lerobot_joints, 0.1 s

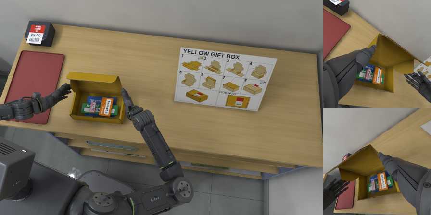R joints 37 43 -53 111 70 -43 84, 473 -9 200, -23 92 -32, 88 6 -48, 23, tips 47 87 63, 22 119 83, 4 126 88, -15 119 85, -33 103 72. L joints 3 72 -36 139 14 -37 152, 420 158 199, 35 -88 -32, -74 -47 48, 24, tips 46 -87 62, 22 -119 83, 4 -129 86, -15 -121 83, -33 -103 72. Torso joints 841. Base. Camera 147 -372 1303, 33 14 -93, 40 -92 0
{"right_j1.pos": 36.7, "right_j2.pos": 42.5, "right_j3.pos": -52.9, "right_j4.pos": 111.3, "right_j5.pos": 70.0, "right_j6.pos": -43.1, "right_j7.pos": 84.4, "right_grip.pos": 28, "right_thumb_x.pos": 46.7, "right_thumb_y.pos": 87.1, "right_thumb_z.pos": 62.7, "right_index_x.pos": 22.1, "right_index_y.pos": 118.6, "right_index_z.pos": 83.1, "right_middle_x.pos": 4.0, "right_middle_y.pos": 126.2, "right_middle_z.pos": 88.2, "right_ring_x.pos": -14.5, "right_ring_y.pos": 119.2, "right_ring_z.pos": 85.1, "right_little_x.pos": -33.1, "right_little_y.pos": 103.1, "right_little_z.pos": 72.0, "left_j1.pos": 3.4, "left_j2.pos": 71.7, "left_j3.pos": -36.1, "left_j4.pos": 138.8, "left_j5.pos": 13.9, "left_j6.pos": -37.1, "left_j7.pos": 152.2, "left_grip.pos": 30, "left_thumb_x.pos": 46.2, "left_thumb_y.pos": -87.3, "left_thumb_z.pos": 62.2, "left_index_x.pos": 22.1, "left_index_y.pos": -119.0, "left_index_z.pos": 82.7, "left_middle_x.pos": 3.9, "left_middle_y.pos": -128.5, "left_middle_z.pos": 86.1, "left_ring_x.pos": -14.7, "left_ring_y.pos": -120.8, "left_ring_z.pos": 82.6, "left_little_x.pos": -33.4, "left_little_y.pos": -102.7, "left_little_z.pos": 71.7, "t1.pos": 841.4, "forward.pos": 0.0, "left.pos": 0.0, "turn_left.pos": 0.0}

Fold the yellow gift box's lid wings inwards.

{"right_j1.pos": 35.6, "right_j2.pos": 46.5, "right_j3.pos": -50.7, "right_j4.pos": 109.4, "right_j5.pos": 73.2, "right_j6.pos": -39.1, "right_j7.pos": 78.0, "right_grip.pos": 28, "right_thumb_x.pos": 47.0, "right_thumb_y.pos": 87.6, "right_thumb_z.pos": 63.0, "right_index_x.pos": 22.5, "right_index_y.pos": 117.5, "right_index_z.pos": 84.0, "right_middle_x.pos": 4.0, "right_middle_y.pos": 127.2, "right_middle_z.pos": 87.2, "right_ring_x.pos": -14.5, "right_ring_y.pos": 121.6, "right_ring_z.pos": 81.2, "right_little_x.pos": -33.1, "right_little_y.pos": 103.1, "right_little_z.pos": 71.1, "left_j1.pos": -11.3, "left_j2.pos": 80.1, "left_j3.pos": -25.2, "left_j4.pos": 138.7, "left_j5.pos": 1.0, "left_j6.pos": -31.4, "left_j7.pos": 164.9, "left_grip.pos": 29, "left_thumb_x.pos": 46.0, "left_thumb_y.pos": -87.4, "left_thumb_z.pos": 62.2, "left_index_x.pos": 23.0, "left_index_y.pos": -117.4, "left_index_z.pos": 84.3, "left_middle_x.pos": 4.2, "left_middle_y.pos": -128.4, "left_middle_z.pos": 86.5, "left_ring_x.pos": -14.7, "left_ring_y.pos": -121.0, "left_ring_z.pos": 82.0, "left_little_x.pos": -33.4, "left_little_y.pos": -102.7, "left_little_z.pos": 71.6, "t1.pos": 841.0, "forward.pos": 0.0, "left.pos": 0.0, "turn_left.pos": 0.0}
